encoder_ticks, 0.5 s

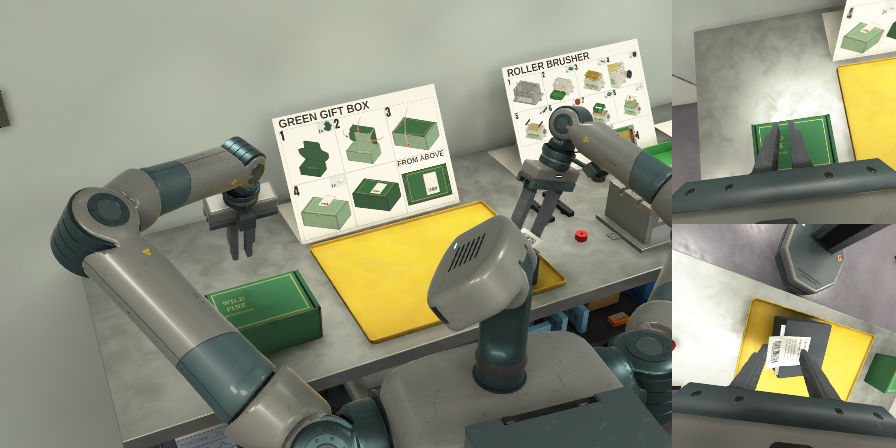R joints 88 52 -72 79 -73 100 -163, 648 -348 945, -9 37 -93, -23 90 38, 58. L joints -46 143 52 102 -76 66 62, 671 250 1031, 34 4 -94, 11 -99 0, 16. Torso joints 584. Base. Camera -633 371 1947, 81 -19 -56, -26 -96 -5
3048,2634,1231,2941,1220,3188,193,58,1530,3679,2635,3208,1188,2801,2752,16,584,0,0,2048

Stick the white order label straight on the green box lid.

3062,2629,1237,2939,1226,3203,203,58,1530,3679,2635,3208,1188,2801,2752,16,584,0,0,2048
